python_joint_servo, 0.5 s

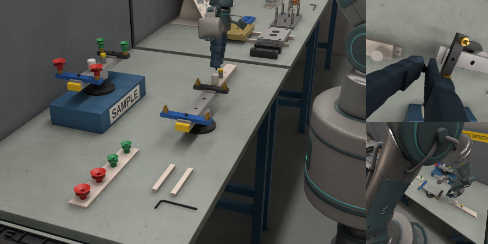R joints 27 33 106 14 46 -37, 506 -195 137, 1 19 -98, 1 98 19, 8. Torso joints 244. Base. Camera 52 1275 744, 32 -82 -47, -93 -35 -1
arm.servo_j([0.473, 0.574, 1.853, 0.245, 0.807, -0.639])
arm.gripper.move(0.008)
torso.move(0.244)
base.move(0.000, 0.000, 0.000)

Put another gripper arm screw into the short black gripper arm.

arm.servo_j([0.357, 0.545, 1.974, 0.305, 0.707, -0.583])
arm.gripper.move(0.000)
